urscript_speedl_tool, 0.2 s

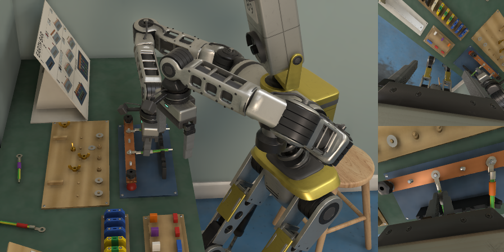R -84 1100 1401, -10 99 -1, -11 0 99, 11. L 0 840 1115, 0 100 0, -54 0 84, 110. Base. Camera 1152, 2 58 81, 100 -4 0

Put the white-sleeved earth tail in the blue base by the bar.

speedl(in_tool([0.005, 0.000, -0.051, 0.00, 0.00, 0.00]), a=5) # right
rq_move(236) # right
speedl(in_tool([0.000, 0.000, 0.000, 0.00, 0.00, 0.00]), a=5) # left
rq_move(0) # left
set_base([0.000, 0.000, 0.00])
